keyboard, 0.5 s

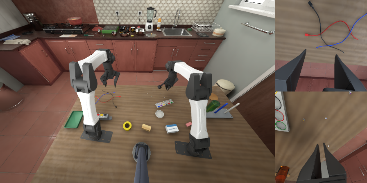R 263 600 551, 19 97 14, -67 2 74, 13. L -217 522 515, 0 100 -1, -99 0 13, 75. Camera 643, 0 75 66, 100 0 0

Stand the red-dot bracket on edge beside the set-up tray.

R> d20 r4 w33 i7 e15 l12
